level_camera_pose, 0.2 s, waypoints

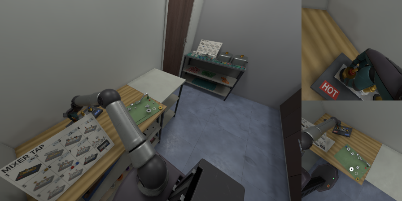R -598 679 496, -4 100 -7, -98 -2 21, 18, tips 15 24 125, 15 68 126, 6 45 70, -10 41 63, -21 40 56. Base. Camera 756, 0 68 73, 100 0 0
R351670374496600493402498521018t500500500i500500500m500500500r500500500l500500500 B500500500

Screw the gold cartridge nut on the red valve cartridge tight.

R351670374496600493402498521021t502497499i499504499
